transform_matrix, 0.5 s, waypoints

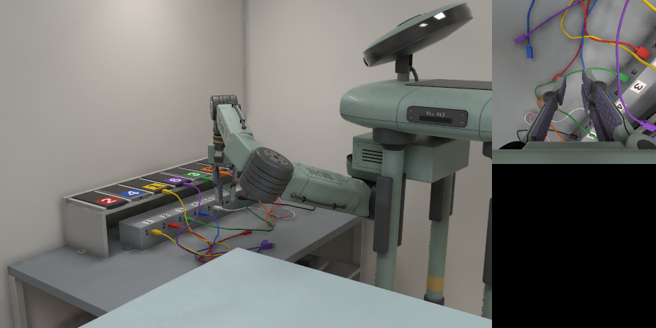R 592 164 130, 1 0 -100, 84 54 0, 25. Base. Camera -457 1178 570, 67 -70 -23, -73 -69 -2
matrix: -0.545 0.839 0.008 0.592 0.839 0.545 -0.003 0.164 -0.006 0.005 -1.000 0.130; gripper: 0.025
base: 0.000 0.000 0.000

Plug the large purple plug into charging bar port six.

matrix: 0.040 0.999 -0.001 0.516 0.999 -0.040 -0.003 0.161 -0.003 -0.001 -1.000 0.094
